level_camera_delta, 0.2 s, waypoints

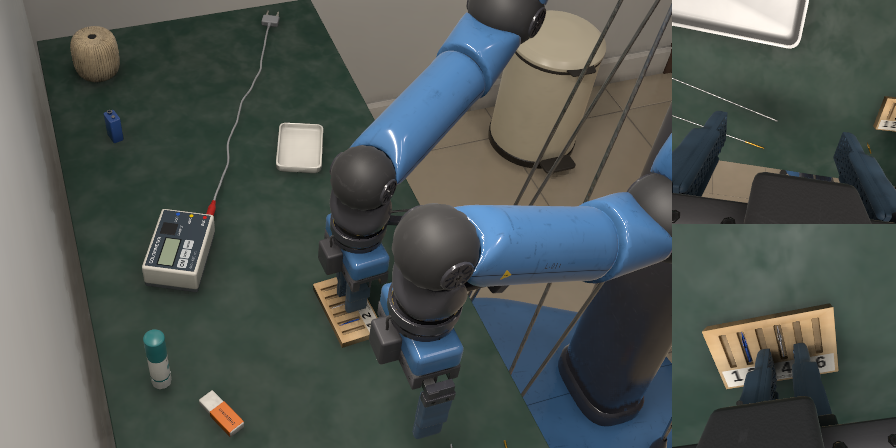R 66 974 740, 0 100 0, -38 0 93, 18. L 114 822 510, 0 100 0, -32 0 95, 94. Camera 998, 3 75 66, 100 -5 0

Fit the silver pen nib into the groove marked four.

R500492500 L500500500
